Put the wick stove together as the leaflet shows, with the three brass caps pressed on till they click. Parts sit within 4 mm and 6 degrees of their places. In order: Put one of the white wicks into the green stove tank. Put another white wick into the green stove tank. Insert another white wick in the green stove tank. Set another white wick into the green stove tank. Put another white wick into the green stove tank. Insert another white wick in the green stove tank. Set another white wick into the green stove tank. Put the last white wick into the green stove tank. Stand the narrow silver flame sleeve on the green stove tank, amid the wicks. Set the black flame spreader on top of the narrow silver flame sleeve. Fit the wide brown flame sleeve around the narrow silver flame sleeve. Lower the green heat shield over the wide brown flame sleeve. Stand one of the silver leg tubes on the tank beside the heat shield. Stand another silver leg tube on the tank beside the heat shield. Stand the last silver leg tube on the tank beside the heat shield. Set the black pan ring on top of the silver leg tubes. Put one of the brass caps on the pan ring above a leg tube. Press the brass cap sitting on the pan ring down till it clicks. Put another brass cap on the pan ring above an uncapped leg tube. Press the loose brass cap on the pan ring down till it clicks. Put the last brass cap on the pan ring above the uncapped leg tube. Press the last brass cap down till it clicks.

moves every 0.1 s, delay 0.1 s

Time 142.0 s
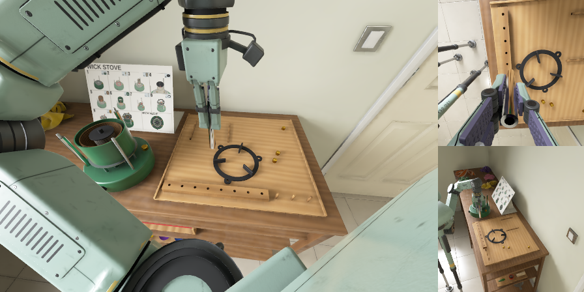C546 R488547320501600500518500598014e421530279 E472546

R439499510500503501500e485496452
R440500511500502501500e489497458
R439500511500502501500e493497463
R437500511500503501500e496498468
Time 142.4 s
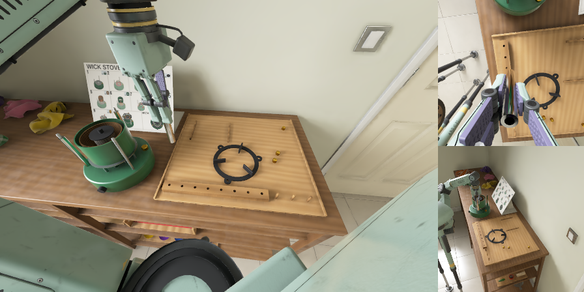C546 R461546324501600499522500598014e416529260 E472546

R439501510501503501500e498499475
R440501510501502501500e499498482
R442500510500502501500e500498488
R450501509e501498494
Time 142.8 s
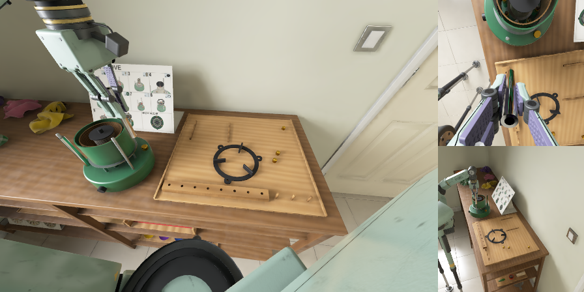C546 R435546328501600500526500597014e415528251 E472546

R463502507501501501500e500499497
R479504504501501501500e499501498
R492506502500501501500
R498505501
